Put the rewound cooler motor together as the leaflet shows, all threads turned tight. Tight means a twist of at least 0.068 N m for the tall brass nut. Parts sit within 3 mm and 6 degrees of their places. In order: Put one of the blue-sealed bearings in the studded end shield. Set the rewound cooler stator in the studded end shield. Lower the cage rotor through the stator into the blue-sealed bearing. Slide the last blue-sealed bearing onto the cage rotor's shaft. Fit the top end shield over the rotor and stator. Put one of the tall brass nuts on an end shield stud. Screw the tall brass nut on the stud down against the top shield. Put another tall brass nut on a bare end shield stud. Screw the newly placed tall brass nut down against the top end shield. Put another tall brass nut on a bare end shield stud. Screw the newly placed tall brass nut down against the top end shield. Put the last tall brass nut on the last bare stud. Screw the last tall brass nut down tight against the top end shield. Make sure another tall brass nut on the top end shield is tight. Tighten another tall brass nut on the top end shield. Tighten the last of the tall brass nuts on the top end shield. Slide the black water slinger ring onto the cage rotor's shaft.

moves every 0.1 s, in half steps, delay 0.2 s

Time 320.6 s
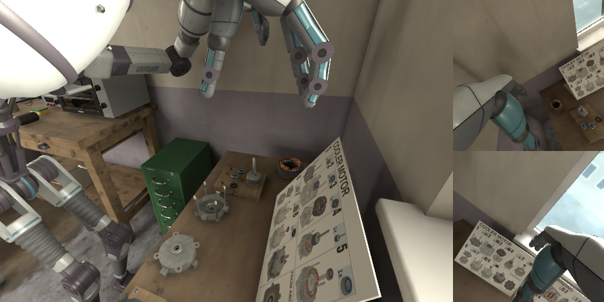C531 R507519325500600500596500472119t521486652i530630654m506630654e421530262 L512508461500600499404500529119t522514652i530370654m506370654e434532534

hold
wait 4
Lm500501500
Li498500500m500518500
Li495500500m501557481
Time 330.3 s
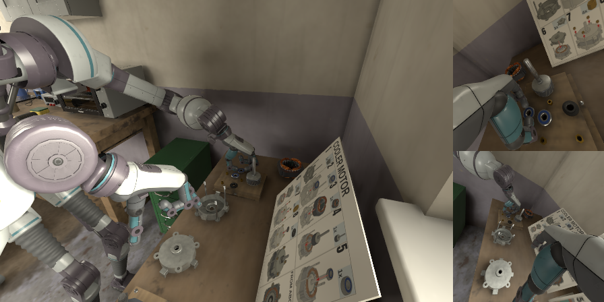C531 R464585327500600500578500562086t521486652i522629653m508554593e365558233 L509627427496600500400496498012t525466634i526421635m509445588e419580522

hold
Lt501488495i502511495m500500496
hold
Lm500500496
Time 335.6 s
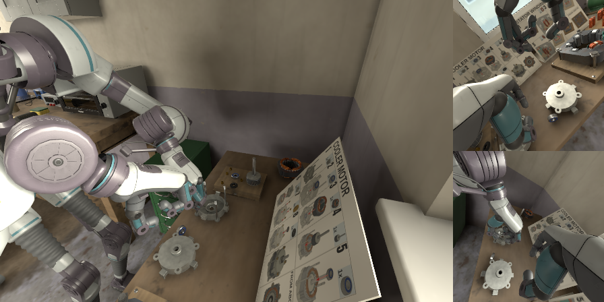C531 R464585327500600500578500562021t524529634i525587636m508554593e365558233 L466609363501600499419501558011t524464633i526419635m509446593e433598485

L493548495
L500526500
hold
L500502500
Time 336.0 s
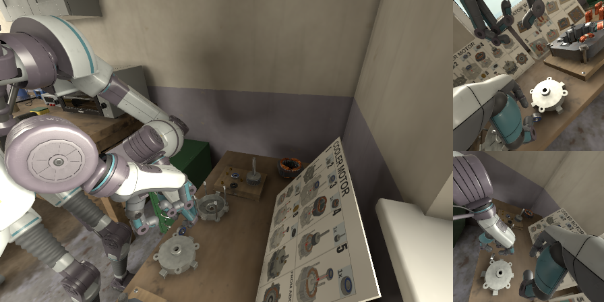C531 R464585327500600500578500562021t524529634i525587636m508554593e365558233 L460621357502600499417502556012t524464633i526419635m509446593e429603482

hold
hold
L500504500
L500508500
L500512500
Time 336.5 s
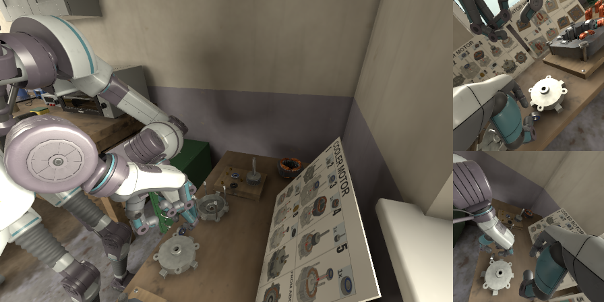C531 R464585327500600500578500562021t524529634i525587636m508554593e365558233 L461623357502600499417502556012t524464633i526419635m509446593e428604483

L500512500
L500512500500500498500
L500512500
L500512500
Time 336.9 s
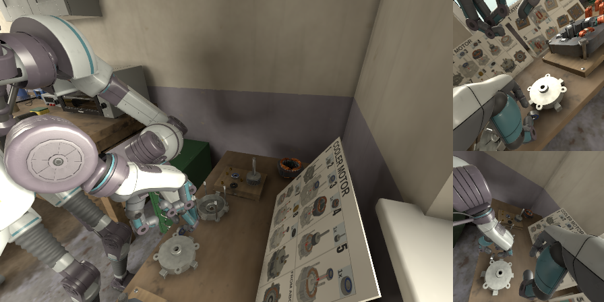C531 R464585327500600500578500562021t524529634i525587636m508554593e365558233 L461625356502600499417502556012t524464633i526419636m509446593e427604483

L500512500
L500512500
L500512500
L500510500
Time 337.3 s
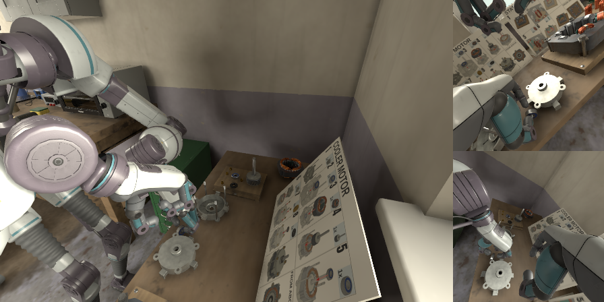C531 R464585327500600500578500562021t524529634i525587636m508554593e365558233 L461628356503600499417503556012t524464633i526419635m509446593e426605484

hold
hold
hold
Lt500498500i500502500
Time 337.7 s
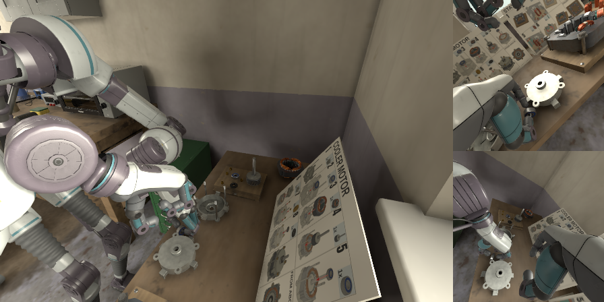C531 R464585327500600500578500562021t524529634i525587636m508554593e365558233 L461629356503600499417503556012t524464633i526419635m509446593e425605484

Lt500495500i500505500
hold
Li501505500
Lt500498500i501505500
Lt500498500i501505500
Lt500497500i500505500
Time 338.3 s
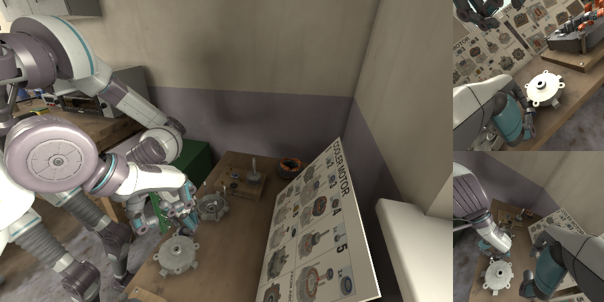C531 R464585327500600500578500562021t524529634i525587636m508554593e365558233 L461629356503600498417503556005t524460633i526424636m509446593e425605484

Lt500496500i500505500
Lt500499500i500501500
Lt501498498i501503498m500500499
Lt501495496i501506496m500501496
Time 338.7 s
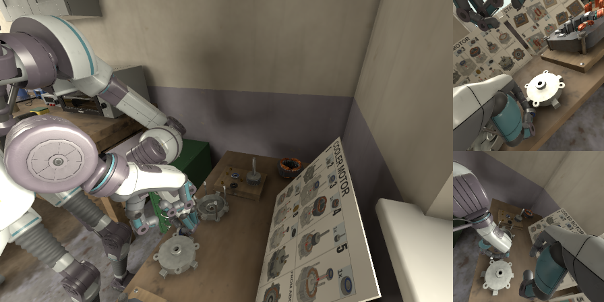C531 R464585327500600500578500562021t524529634i525587636m508554593e365558233 L461629356503600498417503556000t524457634i527430636m509446593e425605484

Lt501492496i501508495
Lt501493497i501507496m500500496
Lt501492497i502508496m500500496
Lm500500496
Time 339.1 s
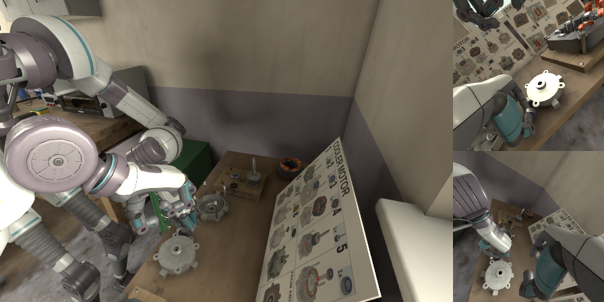C531 R464585327500600500578500562021t524529634i525587636m508554593e365558233 L461629356503600499417503556000t524457632i527431635m509446590e425605484

Lm500500496
Li501508496m500500496
L500496500
L500486500m500500496
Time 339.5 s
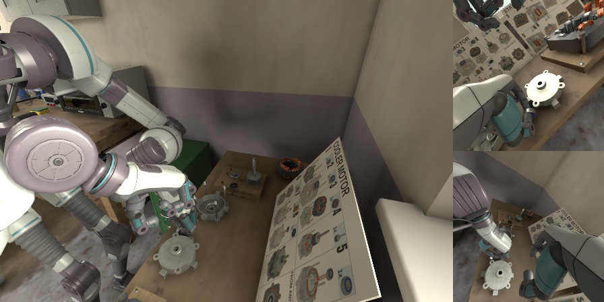C531 R464585327500600500578500562021t524529634i525587636m508554593e365558233 L461629356503600499417503556000t524456632i528431635m509446585e425605484

L502472502
L502458502
L508450503500502500500m500498499e527482494
L522452499503508504500e539472492
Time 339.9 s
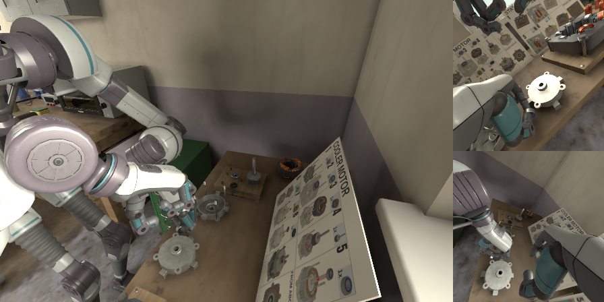C531 R464585327500600500578500562021t524529634i525587636m508554593e365558233 L461626357503600498417503556000t524456633i528431635m509446580e426605484

L538464496507516505500
L553482492511524508500
L565496488514532510500
L573500485512534512500
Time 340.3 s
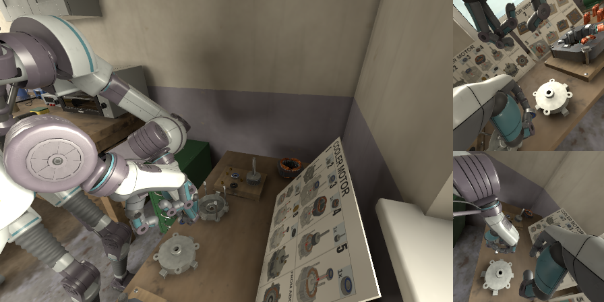C531 R464585327500600500578500562021t524529634i525587636m508554593e365558233 L465617357501600500420501560000t524456633i528431635m509444579e433600482

L573500485512536512500
L571500488512536512500
L567500488514536512500
L555504488514534510500
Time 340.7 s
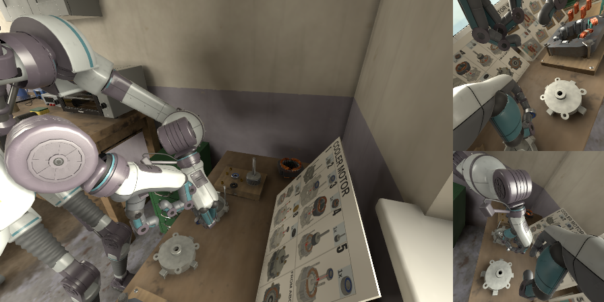C531 R464585327500600500578500562021t524529634i525587636m508554593e365558233 L478617354495599510437489577000t524456633i528431635m509444579e444592478

L543508490512532510500
L543518492507522507500
L547526491505512503500
L542538494
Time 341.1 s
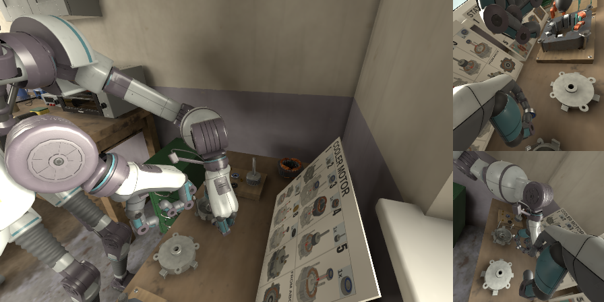C531 R464585327500600500578500562021t524529634i525587636m508554593e365558233 L489617353491598520456478587000t524456633i528431635m509444579e453585470

L530542496
L516538498
L508526499
L504514499
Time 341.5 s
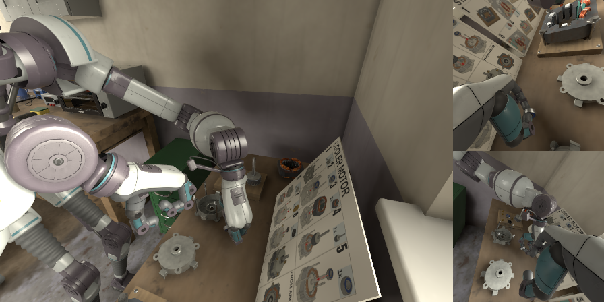C531 R464585327500600500578500562021t524529634i525587636m508554593e365558233 L497623351490596524464474590000t524456633i528431635m509444579e454584466

hold
hold
hold
L500502500
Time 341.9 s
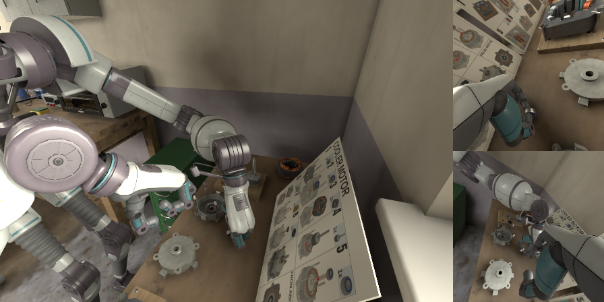C531 R464585327500600500578500562021t524529634i525587636m508554593e365558233 L499628351491597524464474590000t524456633i528431635m509444579e453585465

L500506500
L500508500
L500508500
L500506500
L500500500
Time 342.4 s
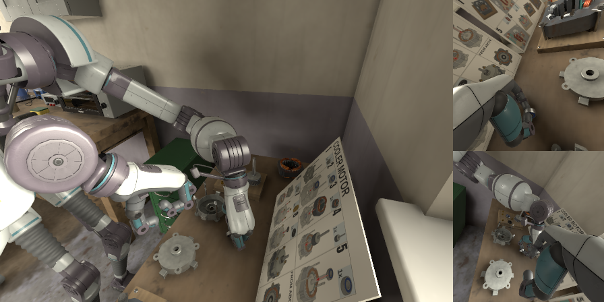C531 R464585327500600500578500562021t524529634i525587636m508554593e365558233 L499629351491597524464474590000t524456632i528431635m509444579e453586465

Lt502493498
hold
hold
hold
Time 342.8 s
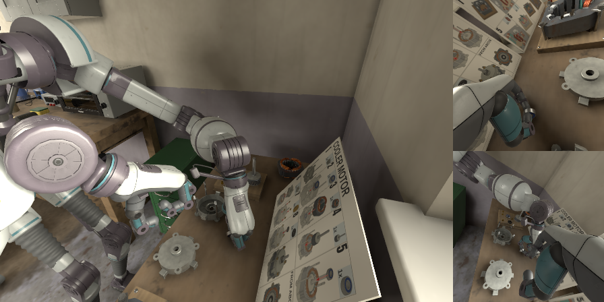C531 R464585327500600500578500562021t524529634i525587636m508554593e365558233 L499629351491597524464474590000t524456633i528432635m509444579e453586465

hold
L500498502t501496499i500504498
Lt500499500i500501500
L500498500t500501500i500499500
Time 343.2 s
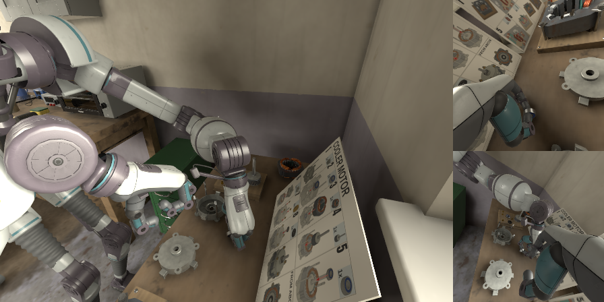C531 R464585327500600500578500562021t524529634i525587636m508554593e365558233 L499629351491597524464474590000t524456633i528432635m509444579e453586465

L500500498
L499500496t500501499i500499499
L501500496t500501499
Lt500505500i500496500
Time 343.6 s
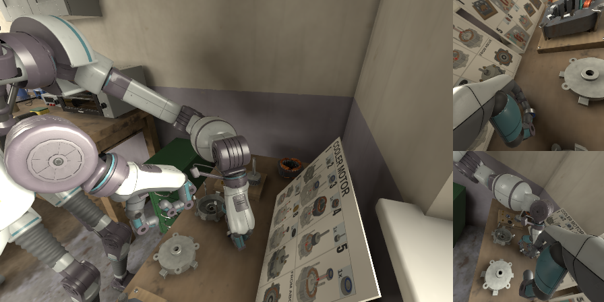C531 R464585327500600500578500562021t524529634i525587636m508554593e365558233 L499629351491597524464474590001t524458633i527430636m509444579e453586466

L502500498t501508501i499489500m500501506
L499500496t500510501i498488500m500500507
L501500494t500510500i498488500m500500507
L501500492m500500507
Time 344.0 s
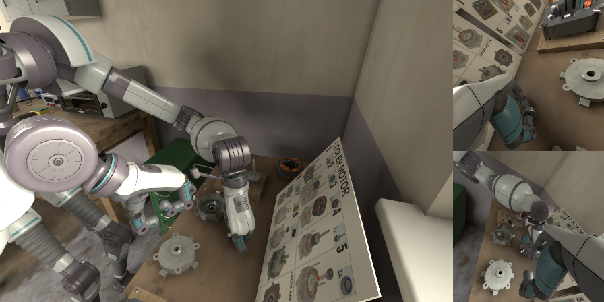C531 R464585327500600500578500562021t524529634i525587636m508554593e365558233 L499629350491597524464474590010t524464633i527422635m509445583e453586465

L501500492t500503500m500501506
L501500492t501500500m500501505
L501500494t500499500
L501500496
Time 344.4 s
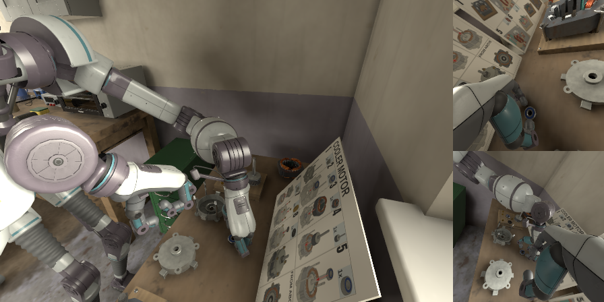C531 R464585327500600500578500562021t524529634i525587636m508554593e365558233 L499629349491597524464474590022t524472633i525413635m509445591e454586464

hold
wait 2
L500500500498500500500
L500500502492500497500
L499500504485500494500
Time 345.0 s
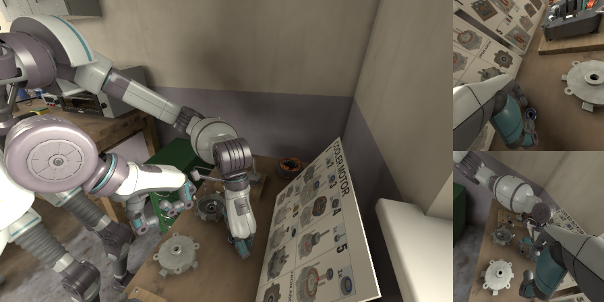C531 R464585327500600500578500562021t524529634i525587636m508554593e365558233 L500629348491597524464474590021t524471633i525413635m509446593e454586463

L497502507481500493500
L499502506481500493500
L499502504481500493500
L498506502485500494500
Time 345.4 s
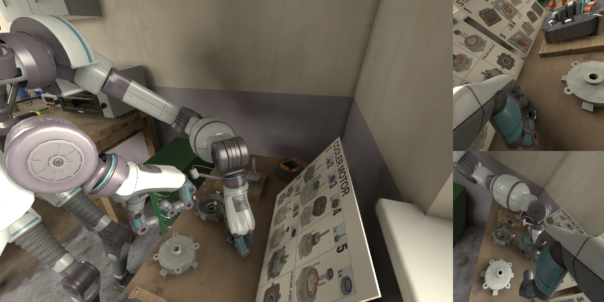C531 R464585327500600500578500562021t524529634i525587636m508554593e365558233 L499629348494599515463483592021t524471633i525413635m509446593e451588467

L498510502489500496500
L500512500
L500510500
hold
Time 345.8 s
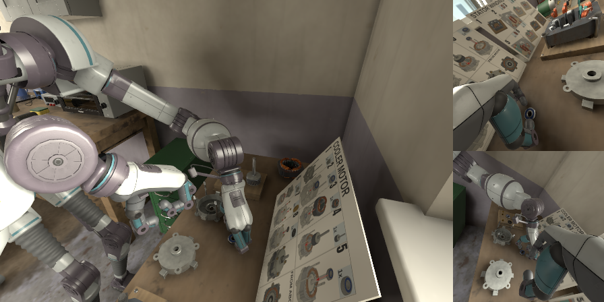C531 R464585327500600500578500562021t524529634i525587636m508554593e365558233 L500630348498600505463495593021t524471633i525413635m509446593e446591473

hold
hold
Lt500498500i500502500
Lt500495500i500505500
hold
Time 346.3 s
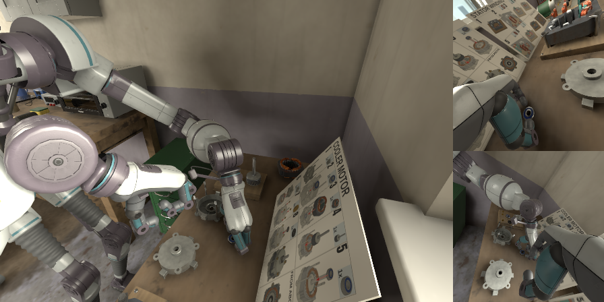C531 R464585327500600500578500562021t524529634i525587636m508554593e365558233 L500631348498600504463496593021t524471633i525413635m509446593e446591473

Li501505500
Li501505500
Lt500499500i501505500
Lt500498500i500502500
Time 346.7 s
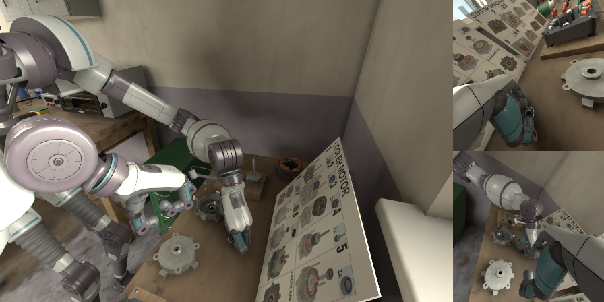C531 R464585327500600500578500562021t524529634i525587636m508554593e365558233 L500631348498600504463496593014t524466633i526418635m509446593e446591473

Lt500499499i500502499m500500499
Lt501494497i501506497m500500496
Lt501490496i502510495
Lm500500496
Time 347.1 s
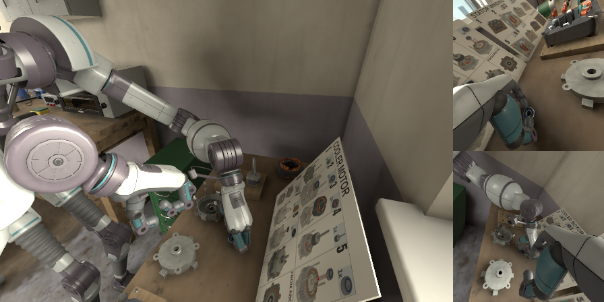C531 R464585327500600500578500562021t524529634i525587636m508554593e365558233 L500631348498600504463496593012t524466633i526421635m509446592e446591473

Lt501488495i502512495m500500496
Lm500500496
Lm500500496
Lm500500496
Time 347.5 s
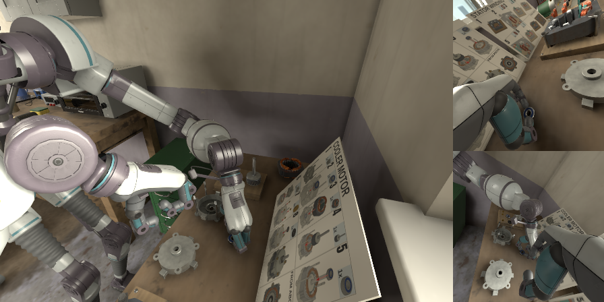C531 R464585327500600500578500562021t524529634i525587636m508554593e365558233 L500631348498600504463496593012t524466634i526421635m509446587e446591473

hold
L500498500m500500496
L500492500
L500484500
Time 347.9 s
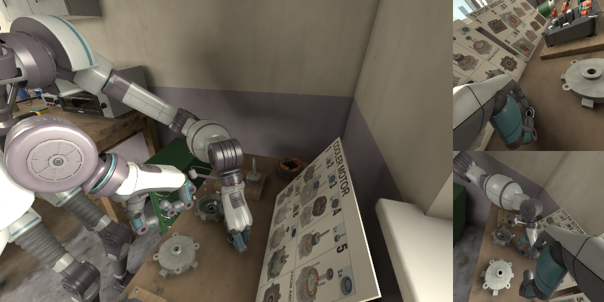C531 R464585327500600500578500562021t524529634i525587636m508554593e365558233 L500631348498600504463496593012t524466634i526421636m509445582e446591473

L500476500m500499499
L500464502
L505452507500498500500
L514440524500492500500
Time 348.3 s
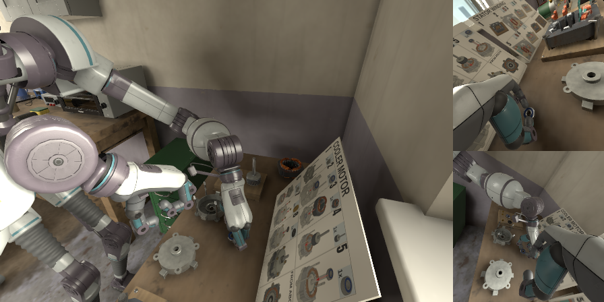C531 R464585327500600500578500562021t524529634i525587636m508554593e365558233 L500628349498600504463496593012t524466634i526421636m509445579e446591474

L517436548500486500500
L510438571500482500500
L492448584500478502500
L462458582500474502500
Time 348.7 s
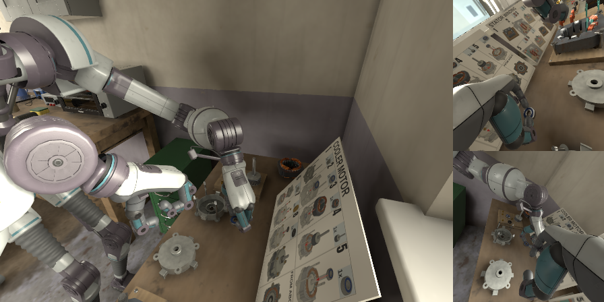C531 R464585327500600500578500562021t524529634i525587636m508554593e365558233 L502616355498600504457496590012t524466634i526421636m509445579e448587477

L434466574500470500500e461490580
L422472564500470500500
L427482555500472500500
L440510543500482502500
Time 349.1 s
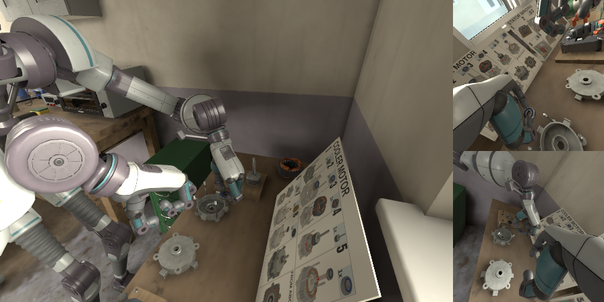C531 R464585327500600500578500562021t524529634i525587636m508554593e365558233 L493607371498600503440496580012t524466634i526421636m509445579e443584493

L456534531
L476542518
L493536505
L500520500
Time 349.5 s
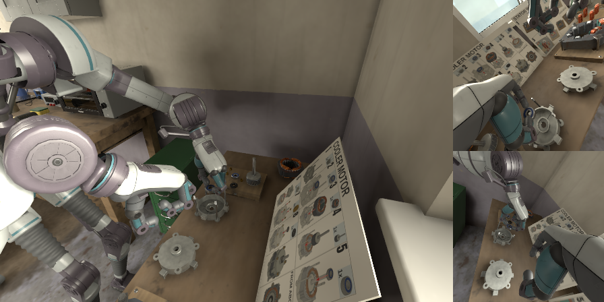C531 R464585327500600500578500562021t524529634i525587636m508554593e365558233 L482610380497600502432497573012t524466634i526421636m509445579e434584504

hold
hold
L500502500
L500506500
L500510500
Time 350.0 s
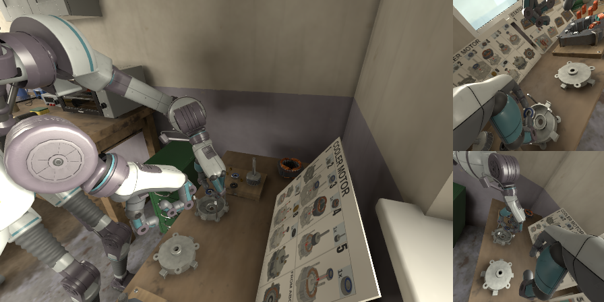C531 R464585327500600500578500562021t524529634i525587636m508554593e365558233 L482613380497600503432496573012t524466634i526421636m509445579e432585505

L500512500
L500512500
L500512500
L500512502
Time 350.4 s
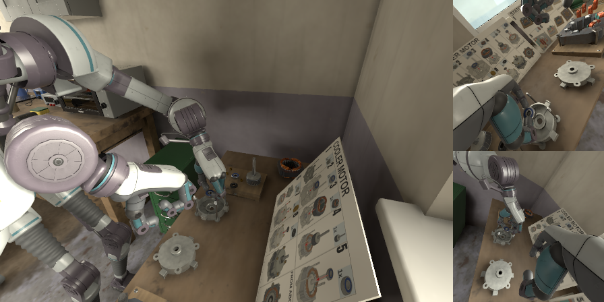C531 R464585327500600500578500562021t524529634i525587636m508554593e365558233 L482615380497600503432496574012t524466634i526421636m509445579e431586505

L500512502
L500512500
L498512500
L498512500
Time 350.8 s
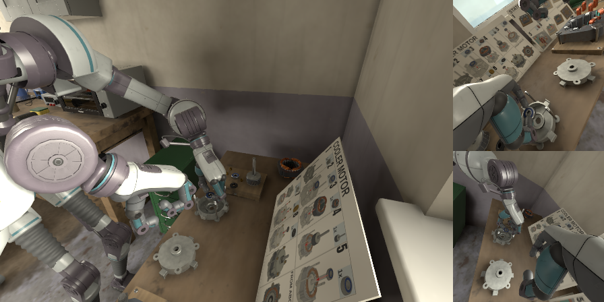C531 R464585327500600500578500562021t524529634i525587636m508554593e365558233 L482617380497600503432496573012t524466634i526421636m509445579e430587505

L500512500
L500512500
L500512500
L500512500
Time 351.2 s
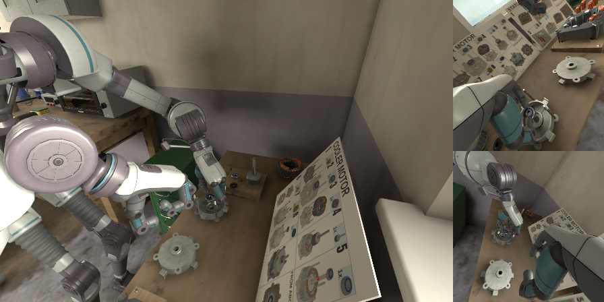C531 R464585327500600500578500562021t524529634i525587636m508554593e365558233 L482620380497600503432496573012t524466634i526421636m509445579e429587505

L500512500500500502500
L500512500
L500512500
L500512500
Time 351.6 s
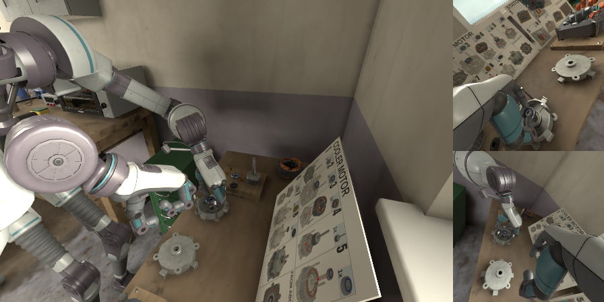C531 R464585327500600500578500562021t524529634i525587636m508554593e365558233 L481623380496600503432496573012t524466634i526421636m509445579e429588505

L500512500
L500512500
L500512500
L500512500
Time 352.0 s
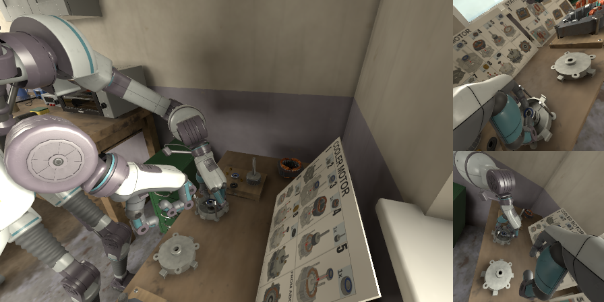C531 R464585327500600500578500562021t524529634i525587636m508554593e365558233 L482625380496600503432495573012t524466634i526421636m509445579e428589505

L500512500
L500512500
L500512500
L500500500
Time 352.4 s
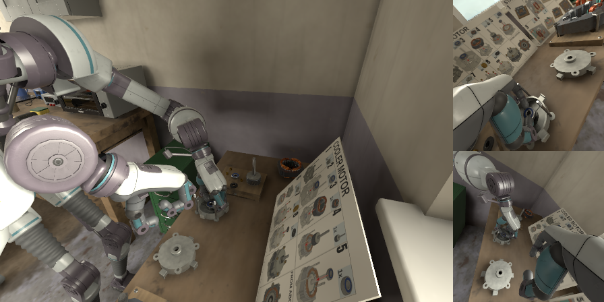C531 R464585327500600500578500562021t524529634i525587636m508554593e365558233 L481628380496600503432495573012t524466634i526421636m509445579e427590505

hold
hold
hold
hold
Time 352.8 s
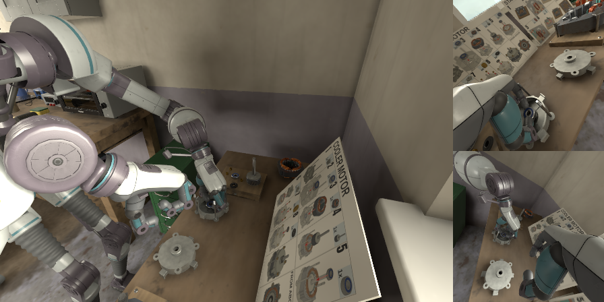C531 R464585327500600500578500562021t524529634i525587636m508554593e365558233 L481628380496600502432496573012t524466634i526421636m509445579e427590505

hold
Lt501493497i501507497
Lt500499500i500501500
Lt500501500i500499500
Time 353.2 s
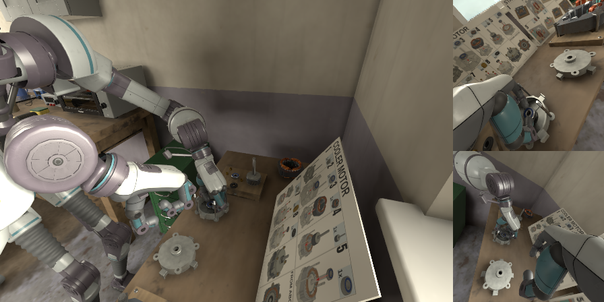C531 R464585327500600500578500562021t524529634i525587636m508554593e365558233 L481628380496600503432496573012t524466634i526421636m509445579e427590505

hold
Lt500502500i500498500
Lt500502500i500498500
Lt500505500i499494500
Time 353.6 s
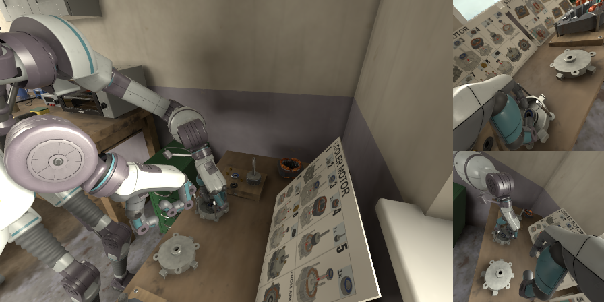C531 R464585327500600500578500562021t524529634i525587636m508554593e365558233 L481628380496600503432495573013t524466634i526421636m509445579e427590505

Lt500503500i499492500m500501506
Lt500501500m500502509
Li499498500m500502509
Lm500500507
